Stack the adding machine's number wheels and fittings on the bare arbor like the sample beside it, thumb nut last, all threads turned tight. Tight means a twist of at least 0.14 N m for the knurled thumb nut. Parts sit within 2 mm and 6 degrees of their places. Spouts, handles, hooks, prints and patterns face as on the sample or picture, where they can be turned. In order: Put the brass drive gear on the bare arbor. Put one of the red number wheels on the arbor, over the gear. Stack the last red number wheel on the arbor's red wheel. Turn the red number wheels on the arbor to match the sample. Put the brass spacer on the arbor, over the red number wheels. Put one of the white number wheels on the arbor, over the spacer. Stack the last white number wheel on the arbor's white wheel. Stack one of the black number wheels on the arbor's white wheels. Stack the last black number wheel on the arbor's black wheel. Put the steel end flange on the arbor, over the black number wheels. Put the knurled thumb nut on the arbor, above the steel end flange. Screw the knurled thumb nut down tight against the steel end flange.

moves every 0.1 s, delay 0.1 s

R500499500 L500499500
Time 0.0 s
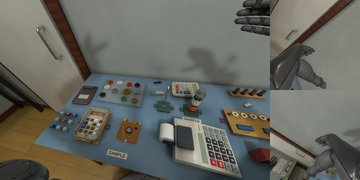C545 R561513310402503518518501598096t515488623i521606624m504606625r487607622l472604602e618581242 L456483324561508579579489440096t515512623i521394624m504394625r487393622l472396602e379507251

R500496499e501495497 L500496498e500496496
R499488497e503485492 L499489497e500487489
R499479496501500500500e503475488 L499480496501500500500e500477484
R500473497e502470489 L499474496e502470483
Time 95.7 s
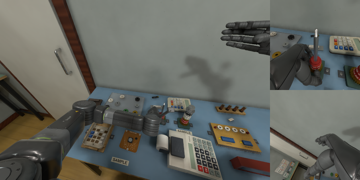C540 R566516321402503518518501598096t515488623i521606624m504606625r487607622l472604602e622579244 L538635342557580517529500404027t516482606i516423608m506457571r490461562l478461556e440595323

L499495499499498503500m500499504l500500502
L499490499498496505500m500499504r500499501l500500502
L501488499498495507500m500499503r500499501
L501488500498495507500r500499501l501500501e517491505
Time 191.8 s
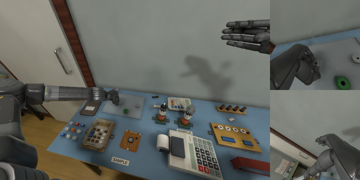C540 R566516321402503518518501598096t515488623i521606624m504606625r487607622l472604602e623579244 L471632374536593501503500400009t517469607i518437608m506455563r490458556l478458551e393555312

L532463485500506500500
L533462484500506500500
L533462483500506500500e511484508
L533462483500506500500e513482509
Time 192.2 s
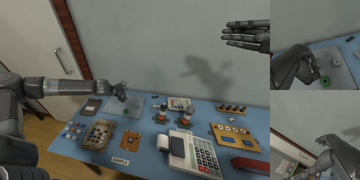C540 R566516321402503518518501598096t515488623i521606624m504606625r487607622l472604602e623579244 L485617367536593498495500400009t517469607i518437608m506455562r489458556l478458551e396550314

L534462483500506500500e516481511
L535466482500506500500
L538469482500506500500
L541475480500506500500
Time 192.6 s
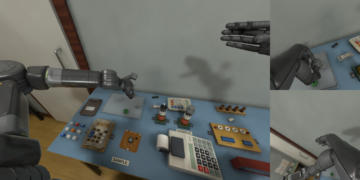C540 R566516321402503518518501598096t515488623i521606624m504606625r487607622l472604602e623579244 L500603360535593495486500401009t517469607i518437608m506455562r489458556l478458551e404543319

L542481479500506500500e530485515
L544487478500506500500e535488516
L546492477500506500500e539490516
L545497478500506499500e541492514
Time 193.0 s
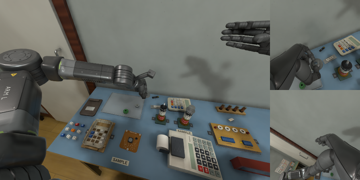C540 R566516321402503518518501598096t515488623i521606624m504606625r487607622l472604602e622579244 L518598351534594492478500403009t517469607i518437608m506455562r489458556l478458551e418538326

L542499479500506499500e539496512
L533499483500504500500e532500509
L524499487500503500500e524500506
L512499493e513498502
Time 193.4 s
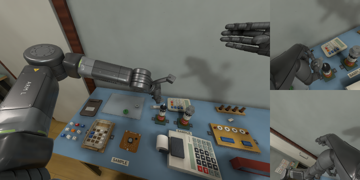C540 R566517321402503518518501598096t515488623i521606624m504606625r487607622l472604602e622579243 L533598343533594489471499404009t517469607i518437608m506455562r489458556l478458551e432537330

Le504497500
L498499499
hold
hold
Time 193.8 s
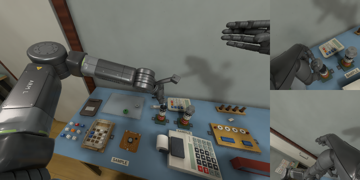C540 R566516321402503518518501598096t515488623i521606624m504606625r487607622l472604602e622579243 L534597343534594489471499404009t517469607i518437608m506455562r489458556l478458551e433536330

hold
L499499500
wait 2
L504502498
L508506497
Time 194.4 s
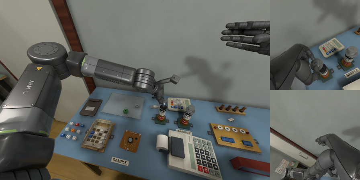C540 R566516321402503518518501598096t515488623i521606624m504606625r487607622l472604602e622579243 L535598343534593489471499404009t517469607i518437608m506455562r489458556l478458551e434536330

L507509497
L502509498
L499510498
L499511499
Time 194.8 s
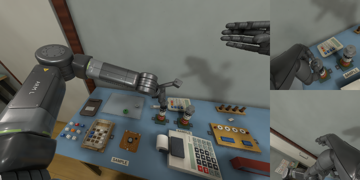C540 R566516321402503518518501598096t515488623i521606624m504606625r487607622l472604602e622579243 L537603342534594489471499404009t517469607i518437608m506455562r489458556l478458551e436539331

L499513499
L499512499
L499508499
hold
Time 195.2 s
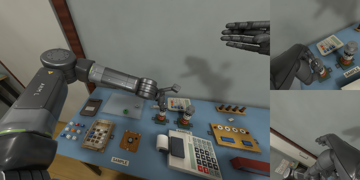C540 R566516321402503518518501598096t515488623i521606624m504606625r487607622l472604602e622579243 L537607342534594489471499404008t518470607i518437608m506455562r489458556l478458551e437542331

Lt500494497i501505498r500499500
Lt500496498i501503499m500500501
Lr500500501l501500501
L499502500m500500502
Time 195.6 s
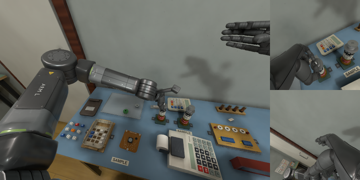C540 R566516321402503518518501598096t515488623i521606624m504606625r487607622l472604602e622579243 L537607342534594489471499404008t517469607i518437608m506455563r490457556l478458551e437542332

L499504500r500500501l501501501
L499504500
Lt500497498i500502499
Lt500499499i500501500
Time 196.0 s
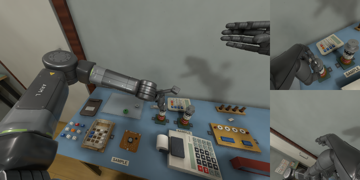C540 R566516321402503518518501598096t515488623i521606624m504606625r487607622l472604602e622579244 L537609342534593489471500404009t517470607i518437608m506455564r490458557l479459552e437543332

Lt500501500i500499500l500499500
Li500498500
Lt500502500i500497500
Lt500503500i500497500
Lt499506501i499495500m500500501r500501501l500501501
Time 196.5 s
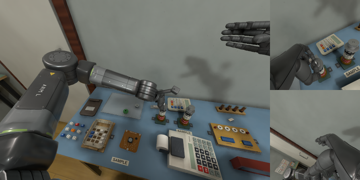C540 R566516321402503518518501598096t515488623i521606624m504606625r487607622l472604602e622579244 L537609342534594489471499404011t517471606i518435608m506455564r490457557l478458552e437543332

Lt499504500m500501505r500500502l501502503
Li499498500m500500506r500503504l500501503
Lm500500506r500503504l501501505
Lm500501505r500502504
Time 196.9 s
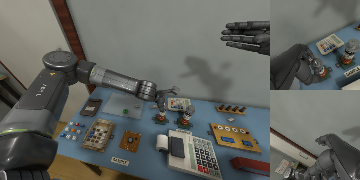C540 R566516321402503518518501598096t515488623i521606624m504606625r487607622l472604602e622579243 L537609342534594489471499404018t516476606i517431608m506456571r490460561l478460556e437543332

Lm500501503l501501503
Lr500500502
Lm500500501
Lt501499500r500499501l500500501
L497498499r500499501
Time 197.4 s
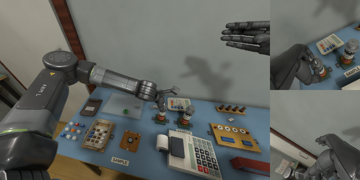C540 R566516321402503518518501598096t515488623i521606624m504606625r487607622l472604602e622579243 L537609342534594489471499404017t517476606i517431608m506457574r490461565l479461559e437543332

L491491501r500499501
L482484505t500503500i500497500e482489495
L474485512501500502500t499504500e477487493
L468491519502500505500e475491492
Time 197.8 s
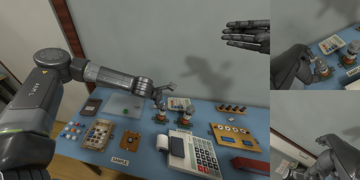C540 R566516321402503518518501598096t515488623i521606624m504606625r487607622l472604602e622579243 L530604344533594490471500404020t517478606i517428608m506457574r490460566l479461560e430539330

L464499525502500507500e476494492
L463511527502500508500
L465520527503500509500
L468528523503500510500
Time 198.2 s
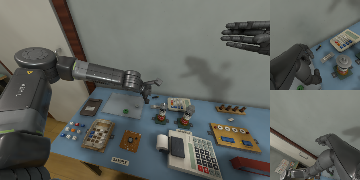C540 R566516321402503518518501598096t515488623i521606624m504606625r487607622l472604602e622579243 L514610358520598494471500404022t516479606i517428608m506457574r490460566l479461560e421540327

L471533521503500510500
L473536520503500510500e501510502
L474537519503499509500
L476534518503499508500
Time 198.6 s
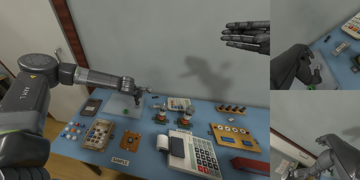C540 R566516321402503518518501598096t515488623i521606624m504606625r487607622l472604602e622579243 L503624366508600497471500404022t516479606i517428608m506457574r490460566l479461560e420545328

L480528514502500507500
L485520510502500505500
L492510505
hold
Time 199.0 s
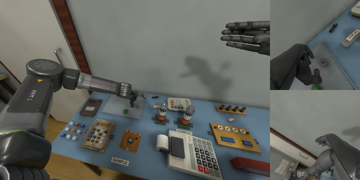C540 R566516321402503518518501598096t515488623i521606624m504606625r487607622l472604602e622579243 L497634370501600500471500404022t516479606i517428608m506457574r490460566l479461560e420549328

hold
hold
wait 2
L506504498
L511509496
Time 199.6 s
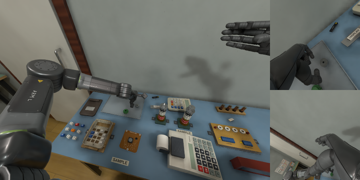C540 R566516321402503518518501598096t515488623i521606624m504606625r487607622l472604602e623579243 L497634371501600500472500404022t516479606i517428608m506457574r490460566l479461560e421550329

L511512496e514505505
L508511498
L504510498
L501509498500500500500
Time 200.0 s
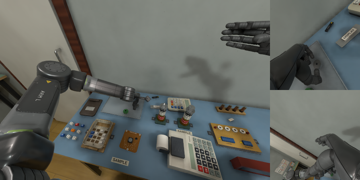C540 R566516321402503518518501598096t515488623i521606624m504606625r487607622l472604602e622579243 L501639369500600500472500404022t516479606i517428608m506457574r490460566l479461560e426552330

L500506499
hold
hold
Lt501497500i500503500
Lt501492500i501509500
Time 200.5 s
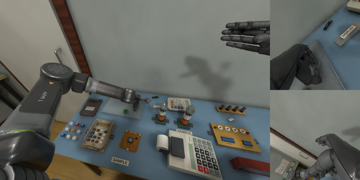C540 R566516321402503518518501598096t515488623i521606624m504606625r487607622l472604602e622579243 L501641369500600500471500404022t516479606i517428608m506457574r490460566l479461560e426553330

Lt501488500i501511500
Lt500492500i500505500
Lt499501499i500503498m500500499l500500499
Lt500498497i501506496m500500497r500500497l500500497
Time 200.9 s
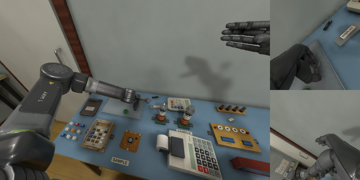C540 R566516321402503518518501598096t515488623i521606624m504606625r487607622l472604602e622579243 L501641369500600500471500404013t517473608i517433609m506457574r490460566l479461560e426553331

Lt501494496i502510494l501500497
Li501508496m500500497r500500497
Lt501491497i502511496m500500497r500500497l501499498
Lt500491497m500500497l501499498
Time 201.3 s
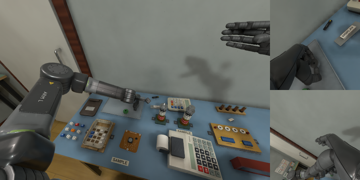C540 R566516321402503518518501598096t515488623i521606624m504606625r487607622l472604602e622579243 L501641369500600500471500404014t518474606i517434608m506457571r490460562l479461557e426553330

Lm500500497r500500497l500500498
Lm500500497r500500497l500500498
hold
Lm500500497r500499498l500499498
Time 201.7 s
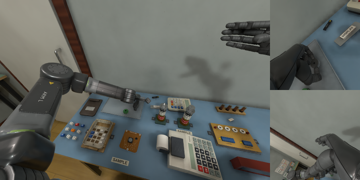C540 R566516321402503518518501598096t515488623i521606624m504606625r487607622l472604602e622579243 L501641369500600500471500404013t518474607i517434608m506457567r490460559l479460554e426553330

hold
L499497499
L500490499m500499498r500499499l500499499
L503481497500501500500
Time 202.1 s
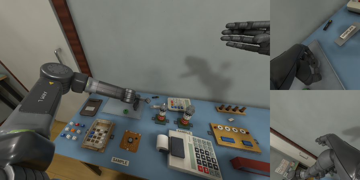C540 R566516321402503518518501598096t515488623i521606624m504606625r487607622l472604602e622579243 L501641369500600500471500404013t518474607i517434608m506456564r490459557l478459552e426553330

L509472493500504500500
L515465488500508500500m500499500r499499499l500500499e503479499
L519458485500510500500e504473498
L522455483500511500500e506473498
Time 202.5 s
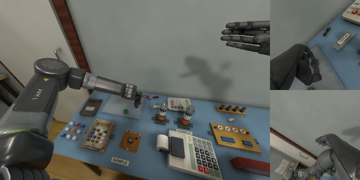C540 R566516321402503518518501598096t515488623i521606624m504606625r487607622l472604602e622579243 L506628366500600500464500407014t518474607i517434608m506455563r490458556l478458551e426544329

L524453482500511500500
L524454482500511500500
L526454481500512500500
L529459478500513500500e514477497
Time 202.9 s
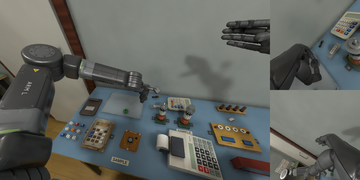C540 R566516321402503518518501598096t515488623i521606624m504606625r487607622l472604602e622579243 L517606357500600500448500415014t518474607i517434608m506455563r490458556l478458551e428534328

L533470474500512500500e521481499
L536480473500511500500e527487501
L532491476499508500500e525493502
L523496483500506500500
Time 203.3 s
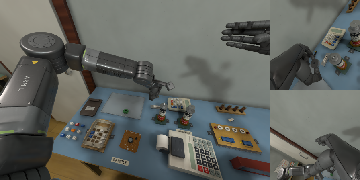C540 R566516321402503518518501598096t515488623i521606624m504606625r487607622l472604602e622579244 L531598347500600500435500424014t518474607i517434608m506455563r490458556l478458551e438528328

L511499490
L502499497500501499500
hold
L498499500
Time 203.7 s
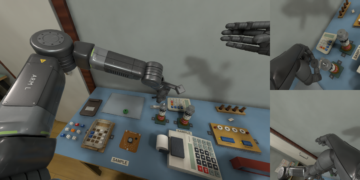C540 R566516321402503518518501598096t515488623i521606624m504606625r487607622l472604602e622579243 L534598345500600500433500426014t518474607i517434608m506455563r490458556l478458551e441528328

L500500499
L504502494
L507505490
L506506492
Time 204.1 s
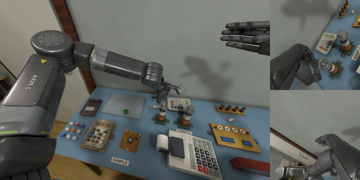C540 R566516321402503518518501598096t515488623i521606624m504606625r487607622l472604602e622579243 L536599343500600500433500426014t518474607i517434608m506455563r490458556l478458551e443529329

L502506497
L499505499
L498504500
L498503500
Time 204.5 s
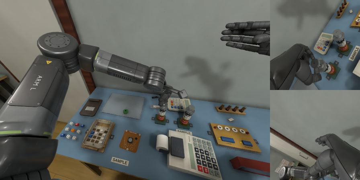C540 R566516321402503518518501598096t515488623i521606624m504606625r487607622l472604602e622579243 L537602342500600500433500426014t518474607i517434608m506455563r490458556l478458551e444530329

L499503499
L499501499
hold
hold
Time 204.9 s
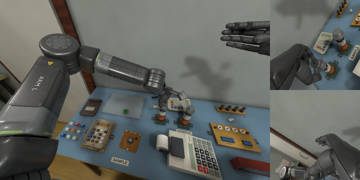C540 R566516321402503518518501598096t515488623i521606624m504606625r487607622l472604602e622579243 L537603342500600500433500426014t518474607i517434608m506455563r490458556l478458551e444531329

L499503499t499490496i502513494r500499500
L499506499t499489495i502513493
hold
L499500499500503500500
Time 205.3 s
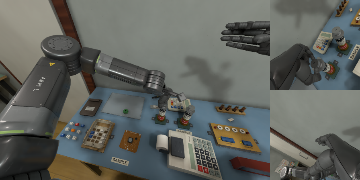C540 R566516321402503518518501598096t515488623i521606624m504606625r487607622l472604602e622579243 L537605342500600500433500426014t517474607i517434608m506455563r490457556l478458551e444532330

L499500499500516500500e494499499
L499500499500529500500e488497498
L499500499500536500500
L499500499500535500500
